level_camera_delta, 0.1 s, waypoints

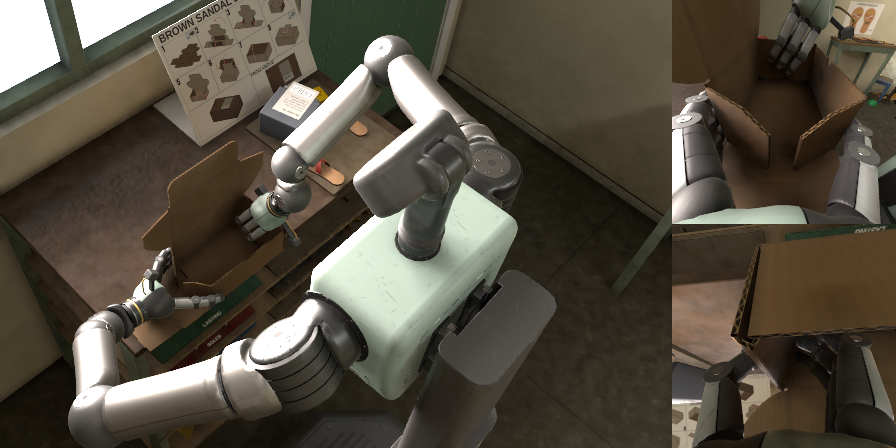R -61 1459 1037, -33 88 33, -70 0 -71, 27, tips 0 -23 145, 23 26 147, 0 22 147, -23 20 146. L -191 1469 888, 68 20 71, 72 0 -69, 126, tips 0 80 142, 23 -79 144, 0 -79 144, -23 -78 144. Base. Camera 2348, 7 81 58, 100 -8 0

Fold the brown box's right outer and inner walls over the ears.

R495495503519500519497t500501500i500498499m500498500r500499500 L500500500500502500500t500501500i500499500m500501500r500501500 B500501500
